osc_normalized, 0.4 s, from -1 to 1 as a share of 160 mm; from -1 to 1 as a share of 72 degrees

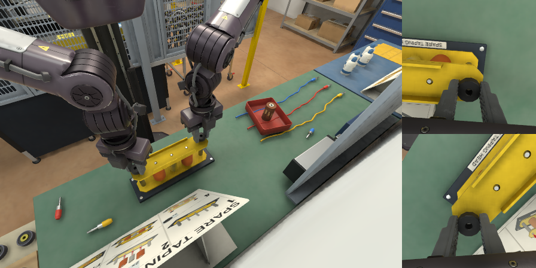R 460 -103 121, 0 0 -100, 71 70 0, 27. L 461 111 120, 0 0 -100, 1 100 0, 27. Base. Camera 760 -99 581, -52 36 -78, 54 84 3

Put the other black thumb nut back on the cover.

[0.003, 0.003, -0.010, -0.001, 0.002, -0.593, 0.73, -0.001, 0.001, -0.010, -0.003, 0.003, -0.593, 0.73, 0.000, 0.000, 0.000]
